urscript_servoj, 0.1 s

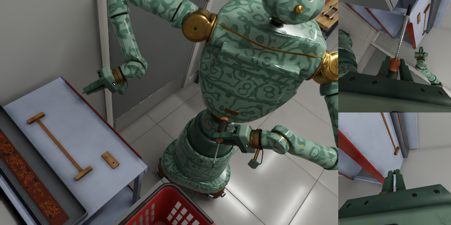R joints 26 103 -74 136 20 -98 -110, 307 -564 1002, 56 -71 -42, 31 -29 91, 8. L joints 58 37 -69 126 92 -61 97, 334 -34 1036, -4 -80 -60, 7 -60 80, 26. Torso joints 379. Base. Camera 870 -167 1838, -58 -7 -81, -31 94 14
servoj([0.4462, 1.7891, -1.2861, 2.3758, 0.3573, -1.7068, -1.9130]) # right
rq_move(236) # right
servoj([1.0038, 0.6420, -1.2088, 2.1995, 1.6125, -1.0580, 1.6886]) # left
rq_move(195) # left
set_torso([0.379])
set_base([0.000, 0.000, 0.0000])

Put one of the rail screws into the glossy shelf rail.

servoj([0.2928, 1.8210, -1.3765, 2.3047, 0.0661, -1.7244, -2.0522]) # right
rq_move(255) # right
servoj([1.0045, 0.6415, -1.2089, 2.1997, 1.6122, -1.0585, 1.6900]) # left
rq_move(255) # left
set_base([0.000, 0.000, -0.0001])
